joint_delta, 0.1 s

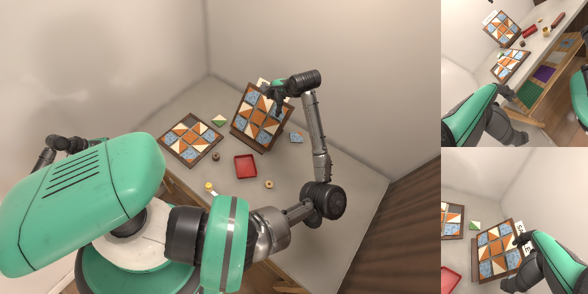R joints 61 55 -23 101 67 -93 9, 536 -308 295, 0 0 -100, 96 29 0, 75, tips 15 2 124, 24 92 126, 7 91 126, -10 40 66, -22 39 59. L joints -30 48 36 132 83 -76 -39, 323 313 82, 0 -1 -100, -62 78 -1, 74, tips 15 -2 124, 24 -91 126, 7 -92 126, -10 -40 66, -21 -39 59. Torso joints 266. Base. Camera -46 -207 890, 53 9 -85, 16 -99 -1

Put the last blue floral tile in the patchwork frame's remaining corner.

R520504501408483516448501t500499500i500500500m500500500r500500499l500500500 L500500500500500500500501t500500500m500500500r500500500l500500500 B500500500
